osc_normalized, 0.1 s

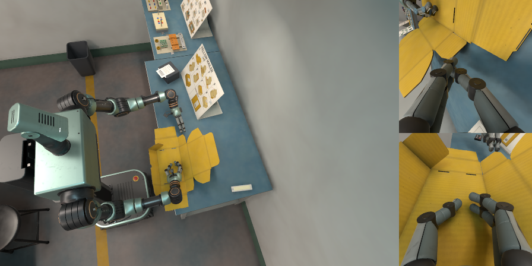R 461 -4 822, 12 87 -48, 98 -4 17, 12, tips 0 -15 145, 12 14 146, -12 14 146. L 564 226 836, 14 -79 -60, -12 59 -80, 0, tips 0 -23 140, 12 -23 157, -12 -23 157. Base. Camera 411 -397 2167, 18 38 -91, 96 -26 8

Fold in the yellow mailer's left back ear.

[0.000, 0.000, 0.000, 0.000, 0.000, 0.000, 0.86, 0.000, 0.000, 0.000, 0.000, 0.000, 0.000, 0.000, 0.000, 0.000, 0.035, -0.064, -0.075, -0.005, 0.001, -0.037, 1.00, 0.000, 0.000, 0.000, 0.000, 0.000, 0.000, 0.000, 0.000, 0.000, 0.000, 0.000, 0.000]
